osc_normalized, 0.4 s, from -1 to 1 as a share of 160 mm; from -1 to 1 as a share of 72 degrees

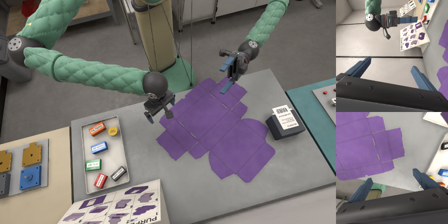R 697 -408 1077, 0 0 -100, 18 -98 0, 110. L 758 -148 1161, 32 -94 10, 28 -1 -96, 110. Base. Camera 1020 -512 1802, -39 16 -91, 53 84 -8

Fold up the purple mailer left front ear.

[0.000, 0.000, 0.000, 0.000, 0.000, 0.000, -1.00, 0.229, 0.089, -0.299, -0.229, 0.669, 0.207, -1.00, 0.000, 0.000, 0.000]
